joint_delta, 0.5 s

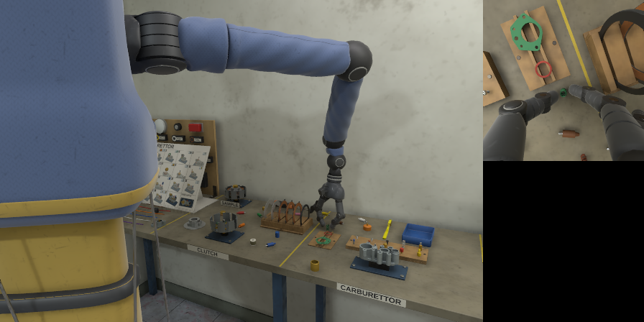R joints 77 78 -121 77 -50 13 62, 493 -818 32, -7 13 -99, 87 49 0, 70, tips 0 -20 176, 15 19 178, -15 126 155. Torso joints 927. Base. Camera -858 -369 632, 97 -7 -22, -8 -100 -4

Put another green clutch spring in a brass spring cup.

R500500500499500501499490t500506500i500492499m500500500 B500500500
